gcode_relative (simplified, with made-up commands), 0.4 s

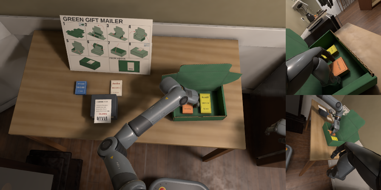R 414 -291 147, -1 0 -100, 57 82 0, 23, tips 17 19 124, 26 74 125, 6 44 74, -13 40 67. L 553 60 23, 0 0 -100, -14 99 0, 31, tips 16 -12 124, 26 -75 125, 6 -45 64, -14 -43 57. Base. Camera 145 216 1213, 34 5 -94, 12 -99 -2

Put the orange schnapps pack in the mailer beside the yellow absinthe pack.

T1 G91 G1 X0.0 Y0.0 Z0.0 A0.0 B0.0 C0.0 S23.3
T2 G91 G1 X0.0 Y0.0 Z0.0 A0.0 B0.0 C0.0 S36.0
T2 M100 (thumb) -0.3 7.2 0.0
T2 M100 (index) 0.7 -7.4 0.4
T2 M100 (ring) 0.0 0.5 1.0
